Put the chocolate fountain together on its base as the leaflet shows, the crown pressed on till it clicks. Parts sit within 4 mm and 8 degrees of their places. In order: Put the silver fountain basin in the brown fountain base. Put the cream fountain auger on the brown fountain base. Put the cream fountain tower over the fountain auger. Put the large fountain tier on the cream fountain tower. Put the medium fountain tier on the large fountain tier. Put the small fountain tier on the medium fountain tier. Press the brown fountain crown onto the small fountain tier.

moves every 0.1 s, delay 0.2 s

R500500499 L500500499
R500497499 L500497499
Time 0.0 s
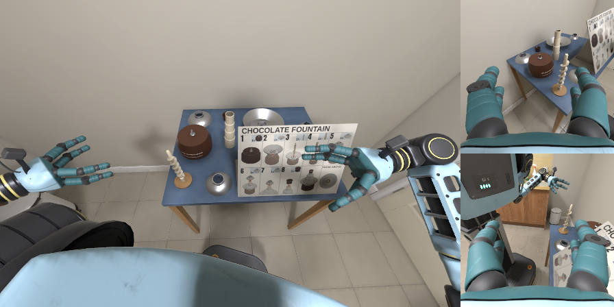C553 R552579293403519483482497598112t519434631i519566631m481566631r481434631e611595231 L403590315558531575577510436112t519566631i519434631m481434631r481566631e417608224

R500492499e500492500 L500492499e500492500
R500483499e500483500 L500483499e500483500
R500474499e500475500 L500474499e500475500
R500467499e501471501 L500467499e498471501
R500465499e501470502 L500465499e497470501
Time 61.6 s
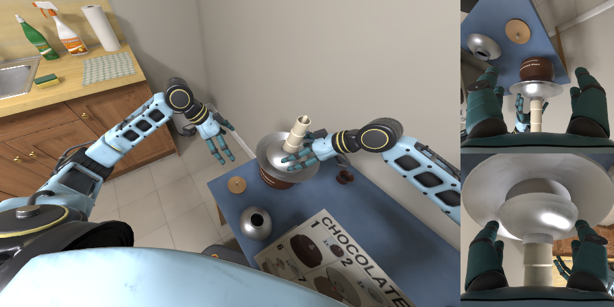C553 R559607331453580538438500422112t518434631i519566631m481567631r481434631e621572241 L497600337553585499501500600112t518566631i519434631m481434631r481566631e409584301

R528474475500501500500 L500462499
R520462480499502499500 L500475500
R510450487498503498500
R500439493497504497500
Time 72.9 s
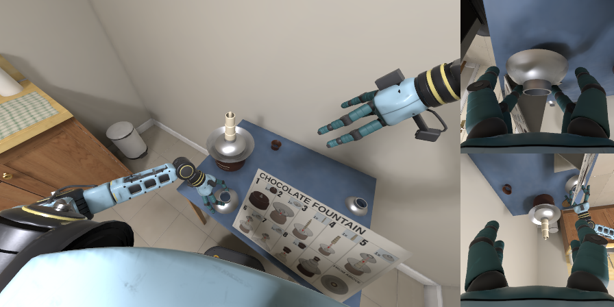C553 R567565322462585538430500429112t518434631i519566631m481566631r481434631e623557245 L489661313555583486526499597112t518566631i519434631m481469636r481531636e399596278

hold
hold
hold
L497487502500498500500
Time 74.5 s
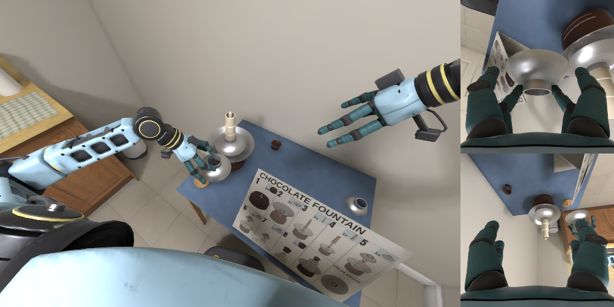C553 R567565322462585538430500429112t518434631i519566631m481566631r481434631e623557245 L481609326556583504494500600112t518566631i519434631m481469636r481531636e386573282

L516446552500485500500
L519451556500486500500
L522456558500486500500
L525468561501486500500
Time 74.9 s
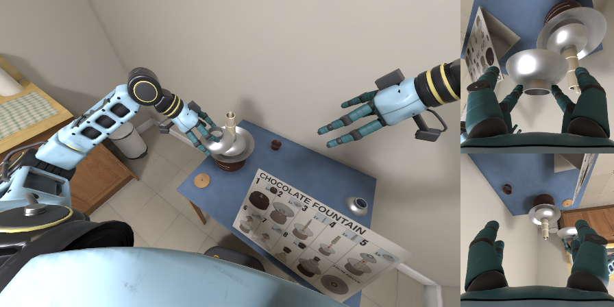C553 R567565322462585538429500429112t518434631i519566631m481566631r481434631e623557245 L484591342555582512478500597112t518566631i519434631m481469636r481531636e394576292

L527484561501486500500
L524505552501488500500
L518522539501490500500
L510531523
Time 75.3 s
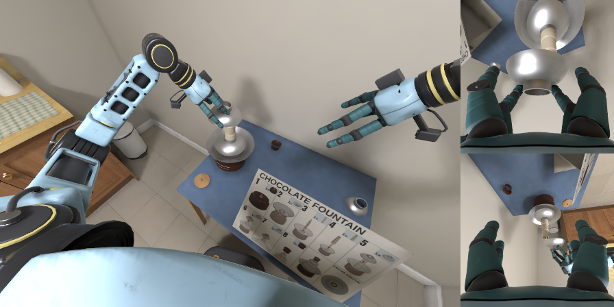C553 R567565322462585538429500429112t518434631i519566631m481566631r481434631e623557245 L491582361553583519464501593112t518566631i519434631m481469636r481531636e409575306

L504532511
L501524503
hold
hold
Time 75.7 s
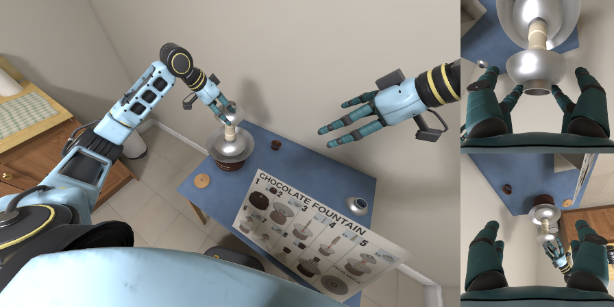C553 R567565322462585538430500429112t518434631i519566631m481566631r481434631e623557245 L495591369551583523458501591112t518566631i519434631m481469636r481531636e415578309

hold
hold
hold
L500503499501500500500
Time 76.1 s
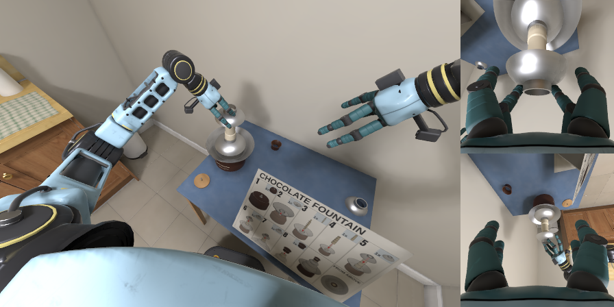C553 R567565322462585538430500429112t518434631i519566631m481566631r481434631e623557245 L495593369551582524458500591112t518566631i519434631m481469636r481531636e415579308

L500508498
L500518498
L500526498501500500500
L499532499
L499534499
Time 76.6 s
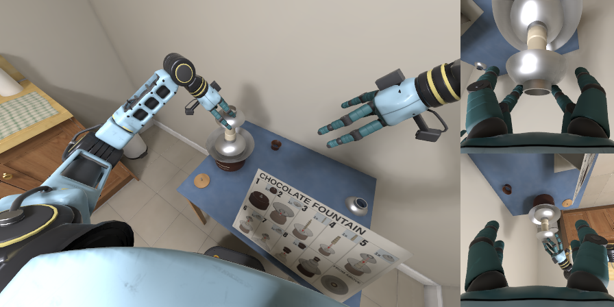C553 R567565322462585538430500429112t518434631i519566631m481566631r481434631e623557245 L495595369551582524458500591112t518566631i519434631m481469636r481531636e415580308

L499535499
L499535499
L500530498
L500525498
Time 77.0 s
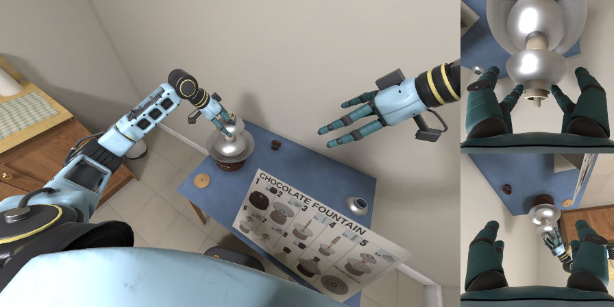C553 R567565322462585538430500429112t518434631i519566631m481566631r481434631e623557245 L495606369551582525458499591112t518566631i519434631m481469636r481531636e414583305

L500520499
L499518499
L499516499
L499515499
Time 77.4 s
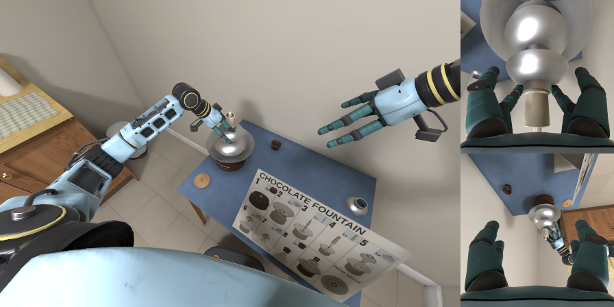C553 R567565322462585538430500429112t518434631i519566631m481566631r481434631e623557245 L495615369551582525458499591112t518566631i519434631m481469636r481531636e413586303

L500510499
hold
hold
hold
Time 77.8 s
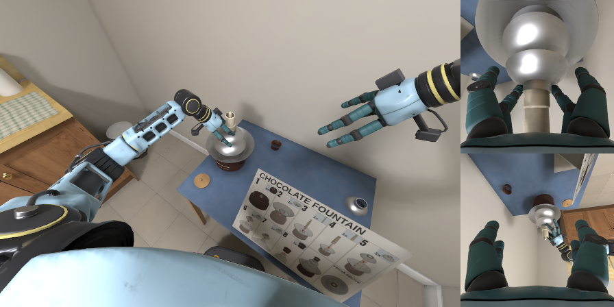C553 R567565322462585538430500429112t518434631i519566631m481566631r481434631e623557245 L495620369551582525458499591112t518566631i519434631m481469636r481531636e413588302

Lm500515498r500485498
Lm500505500r500495500
Lm500499500r500501500
Lm500497499r500503499
Lm500495499r500505499
Lm500480494r500520494
Lm500474494r500526494
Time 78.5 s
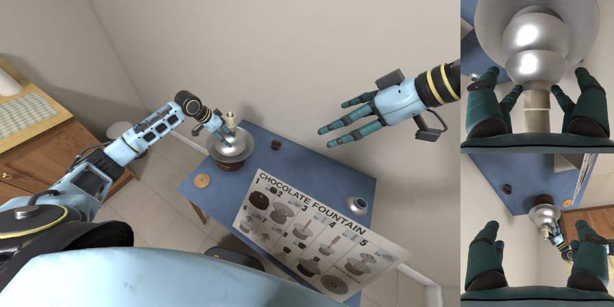C553 R567565322462585538430500429112t518434631i519566631m481566631r481434631e623557245 L495620369551582525458499591112t518566631i519434631m481466636r481533636e413588302

Lm500469495r500531495
Lm500480498r500520498
Lm500490499
R504504498500501500500 L494497497m500498500r500502500
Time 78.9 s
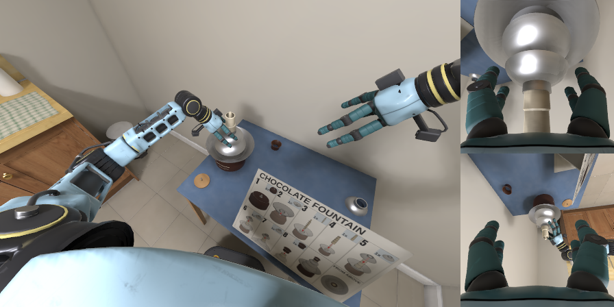C553 R567565322462585538430500429112t518434631i519566631m481566631r481434631e623557245 L495620369551582525458499591112t518566631i519434631m481436631r481564631e413588302

R511512495500502500500 L485492492
R522524492500504500500 L474487487
R533537489500507500500 L466483483
R543546487500509500500 L459481480500499500500
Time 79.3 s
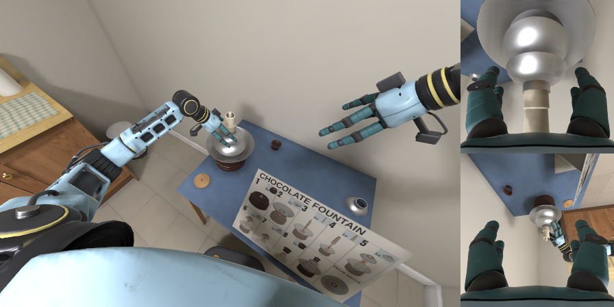C553 R569568321463585538428500430112t518434631i519566631m481566631r481434631e624557241 L492619367551582525457499591112t518566631i519434631m481433631r481566631e410587300

R548552485500510500500 L452481478499498500500
R551554485500510499500 L444483476498495501500
R551555485500510499500 L436486475498491502500
R551555485500510499500 L434488474497489502500
